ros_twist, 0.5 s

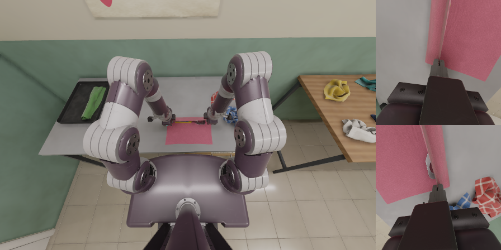R 416 -133 861, 30 5 -95, 95 0 30, 2. L 406 111 860, 30 -7 -95, -95 -1 -30, 2. Base. Head 0 62. Camera 6 0 1561, 47 0 -88, 0 -100 0

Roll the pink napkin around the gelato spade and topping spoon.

right_twist: {linear: {x: -0.028, y: 0.001, z: -0.049}, angular: {x: 0.03, y: -0.16, z: 0.00}}
right_gripper: {position: 0.000}
left_twist: {linear: {x: -0.030, y: 0.000, z: -0.054}, angular: {x: -0.04, y: -0.14, z: 0.01}}
left_gripper: {position: 0.005}
cmd_vel: {linear: {x: 0.000, y: 0.000}, angular: {z: 0.000}}
head: {pan: 0.00, tilt: 0.00}
